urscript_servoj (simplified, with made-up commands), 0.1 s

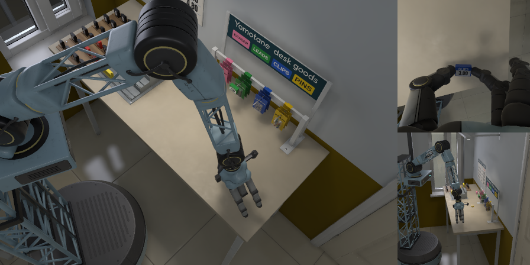R joints 23 53 0 111 -8 5 67, 648 -259 909, 17 -9 -98, 13 -99 11, 34, tips 0 -31 176, 30 106 171, 0 27 178, -30 108 170. Torso joints 705. Base. Camera 303 -620 2087, 23 45 -86, 92 -39 4
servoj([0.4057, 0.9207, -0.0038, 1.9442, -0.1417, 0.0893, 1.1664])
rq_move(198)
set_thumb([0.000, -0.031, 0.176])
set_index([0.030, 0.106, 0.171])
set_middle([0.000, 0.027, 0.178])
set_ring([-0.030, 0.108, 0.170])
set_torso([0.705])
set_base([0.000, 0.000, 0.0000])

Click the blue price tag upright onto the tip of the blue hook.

servoj([0.2637, 0.8881, -0.0844, 2.0507, -0.1412, -0.1620, 1.3022])
rq_move(223)
set_thumb([0.000, -0.027, 0.175])
set_index([0.030, 0.105, 0.171])
set_middle([0.000, 0.021, 0.177])
set_ring([-0.030, 0.107, 0.170])
set_base([0.000, 0.000, -0.0002])
